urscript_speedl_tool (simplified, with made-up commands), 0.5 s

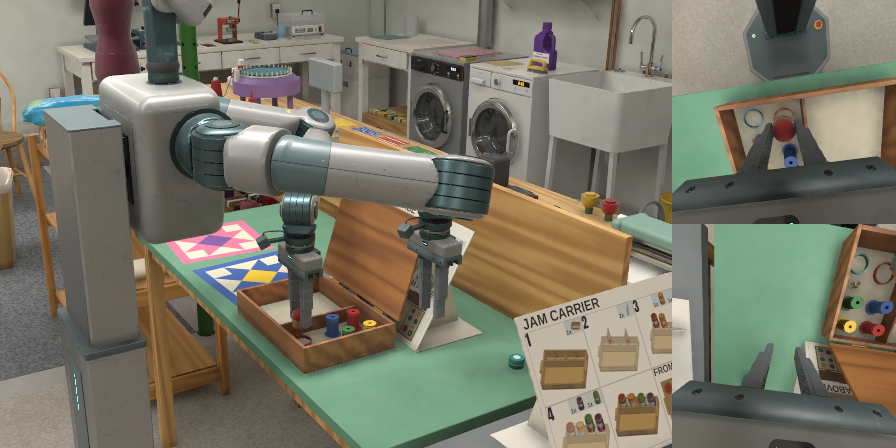R 201 771 1620, 0 100 0, -51 0 86, 39. L -83 839 1716, 0 100 0, -50 0 87, 40. Base. Camera 913, 0 34 94, 100 0 0

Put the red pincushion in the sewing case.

right: speedl(in_tool([0.000, 0.000, 0.000, 0.00, 0.00, 0.00]), a=5)
right: rq_move(176)
left: speedl(in_tool([0.001, 0.000, 0.073, 0.00, 0.00, 0.00]), a=5)
left: rq_move(187)
set_base([0.000, 0.000, 0.000])
